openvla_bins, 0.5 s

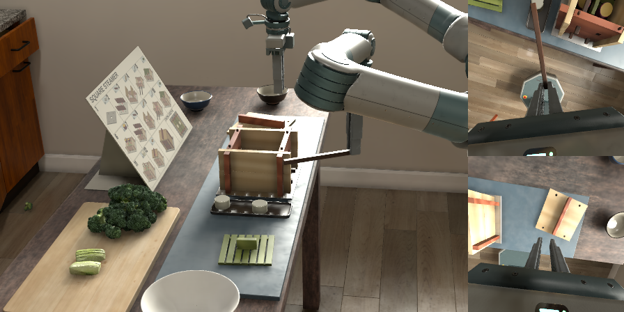R 130 -197 2246, 5 90 44, 20 -44 88, 20. L 290 -19 1894, 4 90 43, -25 -41 88, 10. Base. Camera 976, -5 -90 -44

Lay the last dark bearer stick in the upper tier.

128 128 128 128 128 128 40 172 101 176 132 190 159 0 128 128 128
